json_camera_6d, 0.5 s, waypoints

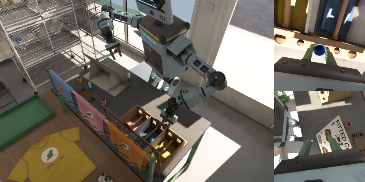R -156 -276 1573, 35 87 35, -72 49 -49, 56. L 204 253 1402, -15 80 59, -73 -49 48, 37. Base. Camera 1242, 0 -70 -72
{"right": {"position": [-0.156, -0.276, 1.573], "rotation": [0.593, 0.082, -0.801, -0.724, 0.489, -0.486], "gripper": 0.056}, "left": {"position": [0.204, 0.253, 1.402], "rotation": [-0.671, 0.353, -0.652, -0.726, -0.491, 0.481], "gripper": 0.037}, "base": [0.000, 0.000, 0.000]}

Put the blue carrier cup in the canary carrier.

{"right": {"position": [-0.156, -0.276, 1.573], "rotation": [0.593, 0.082, -0.801, -0.724, 0.489, -0.486], "gripper": 0.056}, "left": {"position": [0.204, 0.259, 1.407], "rotation": [-0.671, 0.353, -0.652, -0.726, -0.491, 0.481], "gripper": 0.033}, "base": [0.000, 0.000, 0.000]}
